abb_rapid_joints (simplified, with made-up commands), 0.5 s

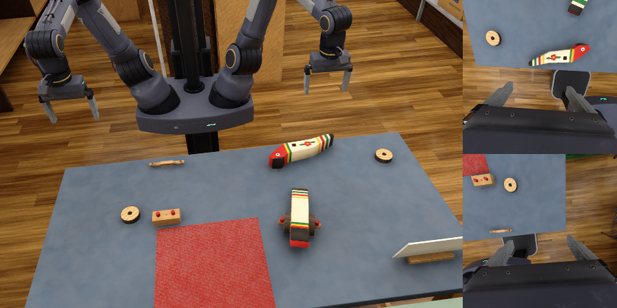R joints -2 9 -5 84 -19 86 -1, 428 -320 1074, 0 0 -100, 0 -100 0, 110. L joints 24 -1 -2 95 -18 77 -23, 336 435 1034, 0 0 -100, 0 -100 0, 110. Torso joints 457. Base. Camera 1325 88 1717, -73 3 -69, 8 100 -5
T_ROB_R: MoveAbsJ [-2.1,9.3,-4.8,84.4,-19.3,85.7,-1.2], v10, fine, tool0;
T_ROB_R: g_MoveTo 110.0;
T_ROB_L: MoveAbsJ [23.8,-1.2,-2.0,95.4,-18.5,77.5,-23.1], v10, fine, tool0;
T_ROB_L: g_MoveTo 110.0;
Set_torso [456.6];
Set_base [0.0,0.0,0.0];

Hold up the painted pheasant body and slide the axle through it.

T_ROB_R: MoveAbsJ [-2.2,9.0,-4.8,84.8,-19.4,85.6,-1.1], v150, fine, tool0;
T_ROB_L: MoveAbsJ [23.8,-1.5,-2.1,95.6,-18.4,77.4,-23.3], v80, fine, tool0;
Set_base [45.2,14.1,1.6];
